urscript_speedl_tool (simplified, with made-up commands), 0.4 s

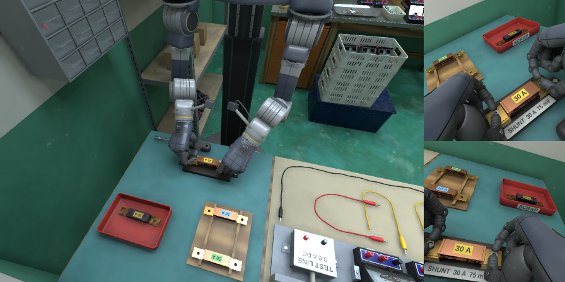R -64 593 415, 33 93 -18, -47 0 -88, 0, tips 18 35 107, 19 56 108, 6 44 65, -10 43 58, -22 41 52. L 32 592 389, -33 93 18, 48 0 88, 0, tips 18 -35 107, 19 -55 108, 6 -45 65, -10 -42 58, -22 -41 52. Base. Camera 633, 0 77 64, 100 0 0

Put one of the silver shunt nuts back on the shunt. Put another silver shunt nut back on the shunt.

right: speedl(in_tool([-0.003, 0.000, -0.001, -0.27, 0.00, 0.67]), a=5)
right: rq_move(255)
right: set_thumb([0.000, 0.000, 0.000])
right: set_index([0.000, 0.000, 0.000])
right: set_middle([0.000, 0.000, 0.000])
right: set_ring([0.000, 0.000, 0.000])
right: set_little([0.000, 0.000, 0.000])
left: speedl(in_tool([0.001, 0.000, 0.001, -0.26, -0.01, 0.67]), a=5)
left: rq_move(255)
left: set_thumb([0.000, 0.000, 0.000])
left: set_index([0.000, 0.000, 0.000])
left: set_middle([0.000, 0.000, 0.000])
left: set_ring([0.000, 0.000, 0.000])
left: set_little([0.000, 0.000, 0.000])
set_base([0.000, 0.000, 0.000])
